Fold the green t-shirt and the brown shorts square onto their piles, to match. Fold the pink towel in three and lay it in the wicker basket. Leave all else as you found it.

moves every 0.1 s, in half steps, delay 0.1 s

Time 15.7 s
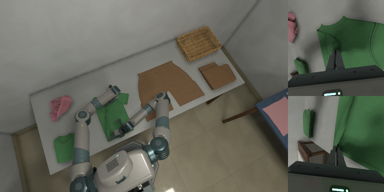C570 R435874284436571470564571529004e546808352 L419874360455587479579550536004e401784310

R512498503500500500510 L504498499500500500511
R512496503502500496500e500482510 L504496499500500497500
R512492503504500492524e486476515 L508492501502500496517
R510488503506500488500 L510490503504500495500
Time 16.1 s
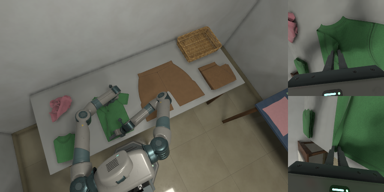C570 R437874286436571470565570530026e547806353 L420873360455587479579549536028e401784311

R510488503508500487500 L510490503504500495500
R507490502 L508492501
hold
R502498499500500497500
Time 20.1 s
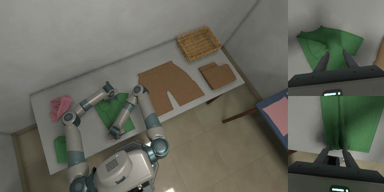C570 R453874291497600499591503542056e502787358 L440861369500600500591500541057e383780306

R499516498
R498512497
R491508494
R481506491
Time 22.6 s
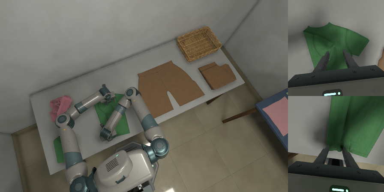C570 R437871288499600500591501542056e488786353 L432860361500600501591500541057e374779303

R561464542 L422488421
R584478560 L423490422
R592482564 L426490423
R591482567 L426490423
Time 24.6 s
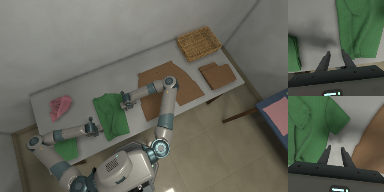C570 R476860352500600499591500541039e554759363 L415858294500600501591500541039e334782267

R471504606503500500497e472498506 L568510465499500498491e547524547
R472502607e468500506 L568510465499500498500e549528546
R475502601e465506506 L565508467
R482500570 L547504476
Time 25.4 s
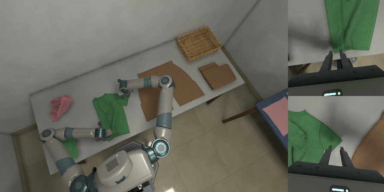C570 R470861377500600500591500541036e547759364 L431861287500600500591500541030e347790279

hold
R498504497 L536504508500504500500
R496508495500502500497 L571510519500506500500
R495514494500504500500 L602512527500508500500
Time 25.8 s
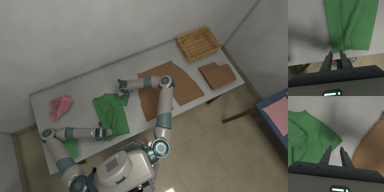C570 R469861377500600501591499541034e546760364 L435861288500600500592500540030e351792283

R496514495 L609512529501508502497
R496514495498504501500 L609512529503508500500
R495512494498504501497 L607514528502510499500
R494512492500506500500 L606514529502510499500
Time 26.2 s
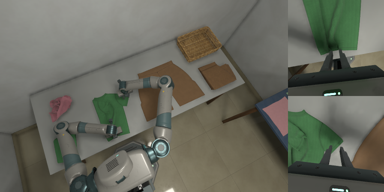C570 R469864376500600500592500539030e545761364 L454864293500600500594501535027e370796295

R494514492 L602514527502508499500e598512545
R495520494500504500500 L578520522502506499500
R496528495 L549528513502506499500
R496532495500502500500 L528534507
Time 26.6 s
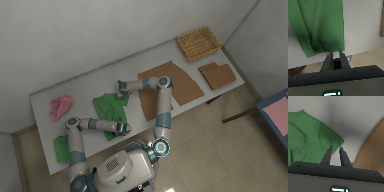C570 R468867376500600500593500537030e544763365 L467867297499600500595501532027e382798300

R495534494 L520536503502504499500
R496534495 L518534504502504499500
R498534497501502502500 L518534504
R499524496 L514522502
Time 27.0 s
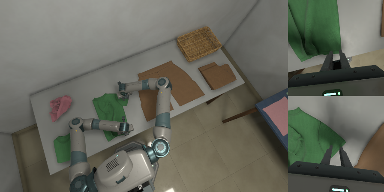C570 R467874375500600500593500536030e543768364 L472874298500600500596500529027e387802300

Re493504500 L507512500500502500500
hold
hold
hold
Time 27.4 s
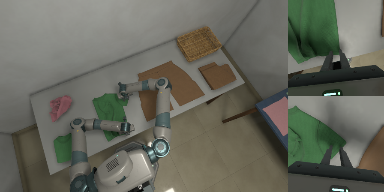C570 R467875375499600500594501535030e542768364 L473875299500600500596500528027e388803300

L499498498
hold
hold
R499496498
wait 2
R499504498 L499506498
R500512497 L496512498
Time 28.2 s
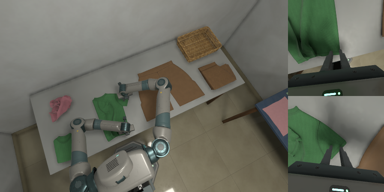C570 R467875375499600500594501535030e542768364 L473876299500600500596500528027e388803300

R500516497 L496516498
R500514497500500500495 L496514498500500500495
R498508497 L498510497
R495504496500500500490 L498504497500500500494
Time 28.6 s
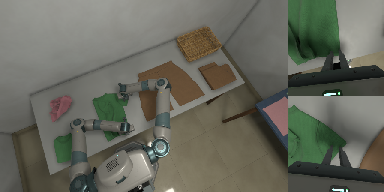C570 R467878375499600500594501535025e542769364 L472878299500600500596500528022e388804299

R494502495500500500490 L495504496
R491502494500500500497 L493504498500500500496
R491502494 L492504496
R491502494500500500493 L492504496502500499493
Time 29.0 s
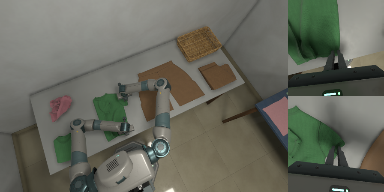C570 R466878375499600500594500535013e541770364 L472878299500600500596500528013e387805299

R490502493500500500493 L489504495500500500494
R490502493 L488504494500500500495
hold
R494502495
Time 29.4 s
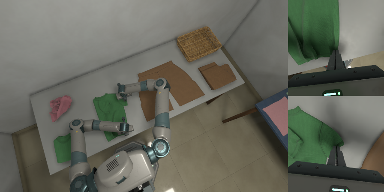C570 R465878374500600500594500535004e540770364 L470878298500600500596500528002e386804299

R496502495
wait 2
R498492497 L500494500500498500500
R496482498500498500500 L503482500500496500500
R496474501 L505472504500494500500
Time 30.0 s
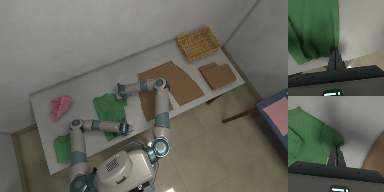C570 R465878374500600500594500535004e539770365 L470878298500600500596500528002e386804298

R496470501500496500500 L508468504500494500500
R498476501 L513476508500494500500
R500486503500496500500 L517486510500494500500
R500494507 L518494511500492500500
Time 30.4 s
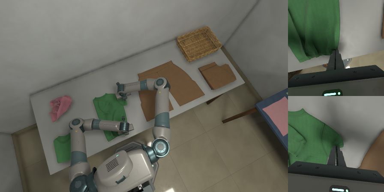C570 R464873375499600500593501537004e540768365 L472873300500600500595500532002e388803300

R502498509500496500500 L518498511500492500500
R500498507 L518498511502492499500
R500498507502496499500 L518498511502494499500e518496507
R500498507502496499500 L520498510502494499500
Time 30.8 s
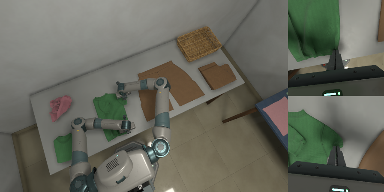C570 R464873377499600500592501539004e540768365 L475873302500600500593500536002e391803301

R500498507 L520498510500494500500
R500498507500496500500 L518500511500492500500
R500498507 L518498511500492500500
hold
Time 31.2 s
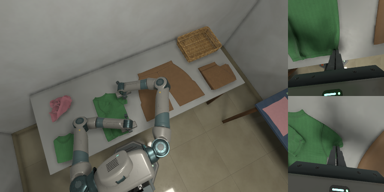C570 R464873378500600500591500540004e540768365 L478873304500600500592500539002e394803302

hold
hold
hold
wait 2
R494482495500500497500 L498496497503500498500
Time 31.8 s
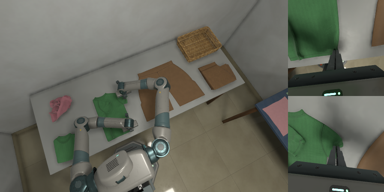C570 R464873379500600500591500541004e540768365 L480873305500600500591500541002e395803302

R490468493502500496500e478478504 L495492496504500495500
R483456490504500495500 L492488493504500492500
R482454489504500495500 L490486493504500492500
R475452486504500492500 L488484491505500489500
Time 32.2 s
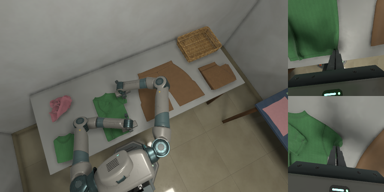C570 R463869378501600501591498541004e538765365 L479872305502600501591497541002e393803302

R471448484503500490500 L487482492505500486500
R464448482505500489500 L484480492507500485500
R461448481505500489500 L481480491508500484500
R458454476505500489500 L480482490509500481500
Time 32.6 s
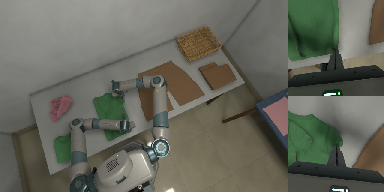C570 R458860376507600503591492541004e530758366 L477869304510599505591489541002e384803298

R452458476505500489500 L479482488509500481500
R448462474505500489500 L478484487509500481500
R445466473506500488500e417478492 L477484485509500481500
R445474473506500488500e415482488 L475488486509500481500
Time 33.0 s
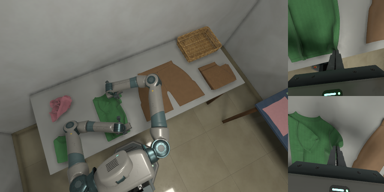C570 R451854373512599505590487541004e522756365 L474866302520598509589478540002e376804294

R447482472506500488500 L472490486509500481500
R447488472505498486500 L472494486509500481500e429508448
R448490474507500485500 L473494487509500481500
R445498473508500487500 L475498486509500481500
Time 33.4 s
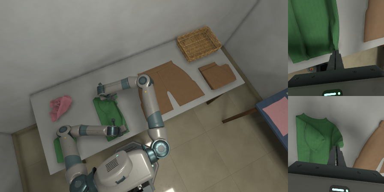C570 R442851368520598509589479540004e508753363 L469865300531594514586466539002e365806286

R444508471508500487500 L477502485509500481500
R441514471506500488500 L475504486509500481500
R441518471506500488500 L475506486509500481500
R445524473506500488500 L476506488509500481500
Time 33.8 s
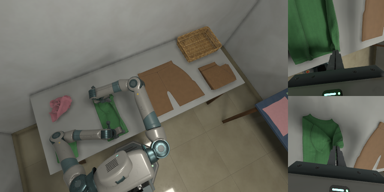C570 R431852363528595513587469539004e488756358 L464865298542589519581454536002e351809272

R449530475506500488500 L481508487509500481500
R455536476506498488500e421536456 L482510489507500482500
R456538478506498491500e422540455 L483512490508500484500
R463538480506500491500e430538455 L484514492507500485500
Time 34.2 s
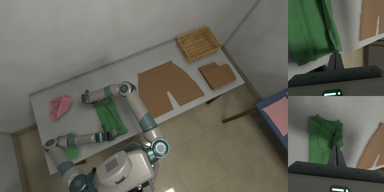C570 R422857359535592516584461538004e474761351 L460867296551583523575444534002e343811260

R470538483506500491500 L487516492507500485500
R474538485506500491500 L490518493505500486500
R475538486506500491500 L490516493508500487500
R480536490504500492500 L492516493506500488500
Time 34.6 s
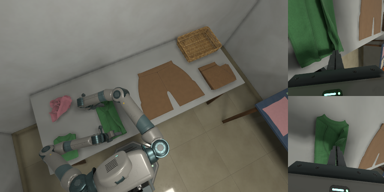C570 R416864357541589518581455537004e464768343 L458870295558577526570437532002e338813250

R487534492505500494500 L494516495506500488500
R491532494504500495500 L495516496505500489500
R494530495504498495500 L496516498506498491500
R495520496
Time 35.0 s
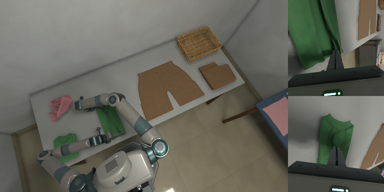C570 R413871355545587520579451536004e459774338 L456872294563572528566431530002e336814243

L500506497502500496500
R502500499501500502500 L502500499
hold
hold
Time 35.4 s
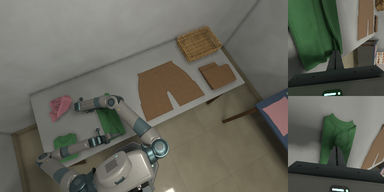C570 R412873355546586521578450536004e458776336 L455874294565570529564429529002e335814241

hold
hold
hold
R504498499 L507498500
L508498501
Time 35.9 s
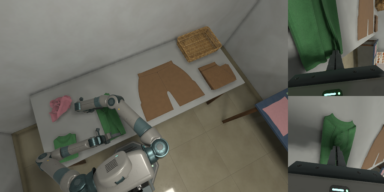C570 R412873355545587521579450536004e458776337 L456874294565570529564429529002e335814241

hold
hold
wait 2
R500494497498500504500 L498494497500500503500e496488508
R498492497496500508509 L496490495498500504510e494484512
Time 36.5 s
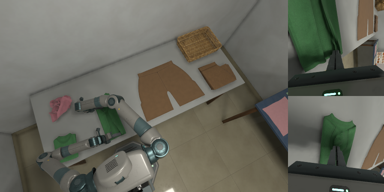C570 R412873355545587521579450536004e459775337 L456874294565570529564429529002e336814242

R495490496494500512500 L494488495498500507508
R492492493492500513514 L494492495496500508517
R491494492493500515500 L494492495496500508500
R487494492493500518500 L491492494497500510500
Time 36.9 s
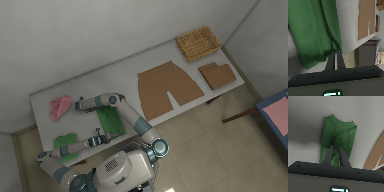C570 R411872355540590518581456537026e461774340 L455872294563573528566431530017e335813243

R475496486489500523500e528490521 L483492490493500515500
R464498482485500531504e532494526 L475494486489500523500
R455500476483500535500e533498525 L470494483487500527500
R455500476483500537500 L467490482487500529505
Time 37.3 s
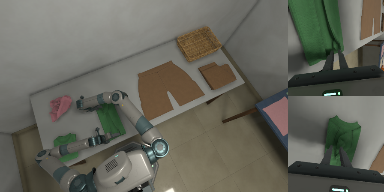C570 R407871353529595513586468540030e466772344 L452871293557578526571438532019e335810247

R467486475485500531500 L464482482485500531500
R481470474489500523500 L463472480485500533503
R491458474491500519500 L463466480485500533500
R497456475493500515500 L463462480485500533504
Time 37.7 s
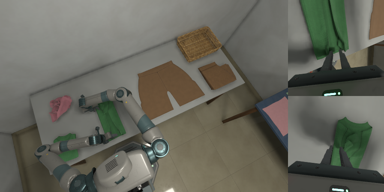C570 R400869348510599505590489542030e474770350 L445868289540590518582456537027e337803258

R497456475493500515500 L461462481485500533500
R498458477492500513500 L464462482486500532500e522446571
R500468483 L473474487489500523500e517458550
R502482489496500505500
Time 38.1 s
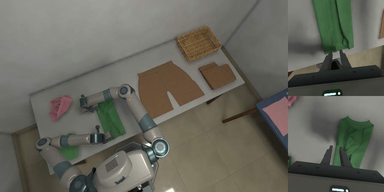C570 R400863345502600501591497542030e478767352 L439863287524596511588473540031e339797267

hold
L500498497
R502498499
hold
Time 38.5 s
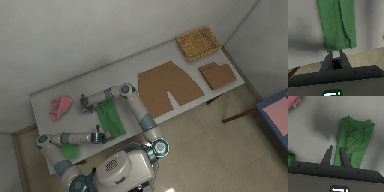C570 R399861344500600500591500542030e480766353 L437861286519598509589479541031e341794270

R522498496500492500500 L500498497501508502500
R552494489500480500500e540486520 L496498495502522506500
R583492484500466500500e563478531 L491496494503534508500
R599488482500458500500 L490496493503542508500
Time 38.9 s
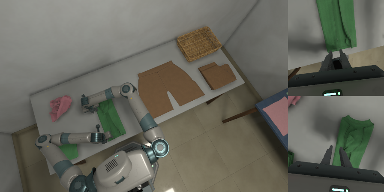C570 R404860343500600500588500548030e485764356 L436861285518598508592480534031e341792271

R603488481500456500500 L487494492503544508500
R602490480500456500500 L487496492503544510500
R602490480500456500503 L484496492503544510500
R603490479499456498500 L486496491503544510500
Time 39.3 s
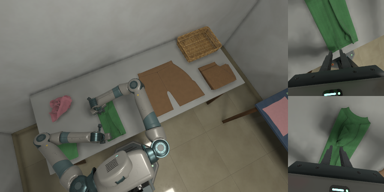C570 R421859340499600500573500569030e500761361 L434860284515599506598484509031e340787273

R605490480499456498500e576480519 L484496492503544510500
R603490479499456498500 L486496491504544509500
R602488480500456500500 L485496493504542509500e501466514
R601488478500458500500 L487496492503542508500
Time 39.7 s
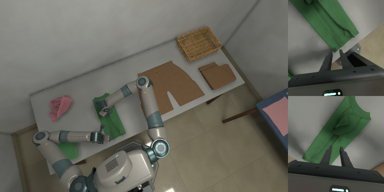C570 R438857336499600500552500585033e514757365 L431860283511599504598490483031e340782275

R587494473499458498500 L491498494502542509500
R565504460500460497500 L496504495500540507500
R541512448500460497500 L502508499500540507500
R528516440502462499500 L503510500499538506500
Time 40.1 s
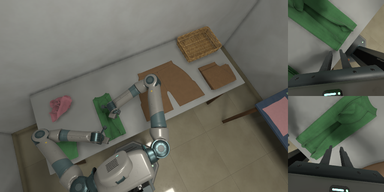C570 R452857331499600500530500595033e522756365 L430860282508600503591494459031e342779278

R525518439500462500500 L504510499501538504500
R527518438499464498500e484512499 L506510498500538503500
R527518438499464498500e479510498 L507512500501538504500
R525516437500462500500 L507512500499536506500
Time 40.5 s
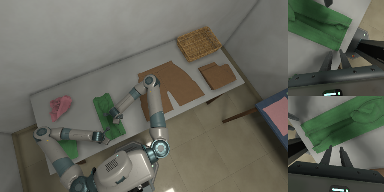C570 R456860321500600500508500600033e519759365 L430862283506600502580496440031e344777281

R527518438500462500500 L507512500501536504500
R527516438500462500500 L506510501501538504500
R527518438500462500500 L507510500501538504500
R524518438500462500500 L507510500499538506500
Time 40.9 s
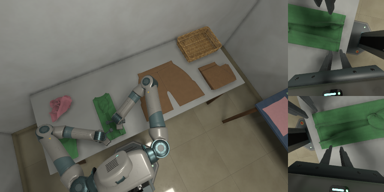C570 R460863312500600500489499599033e516761365 L431864283503600501567498426031e347776284

R525518439500462500500 L506512498499538506500e519486523
R525518439499462498500 L506512501499538506500e522486523
R522514449499470498500 L504508499500530503500e515484517
R515508467499482498500 Le509492508
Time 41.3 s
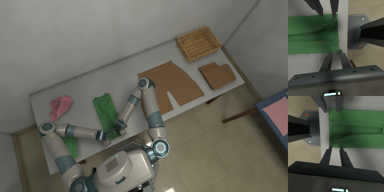C570 R464866302499600500466499594033e511765364 L432866283501600500548500412031e351775288

L502500499500508500500
R502498496500498500500
hold
hold
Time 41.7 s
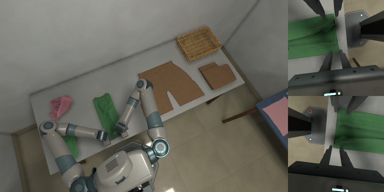C570 R465867298500600500459500591033e508767363 L432867283500600500541500409031e352774290

hold
hold
L500500497
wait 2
R498518504 L496518501500498500504
R496536508 L492536506
R494542505 L492542506
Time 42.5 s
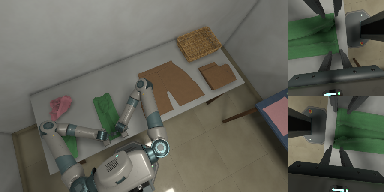C570 R465869299500600500459500591033e508767363 L432868283500600500541500409035e352774289

R493536500 L496534505
R492528496 L500528500
R494524495 L502524499
R495518496e496512498 L502518499
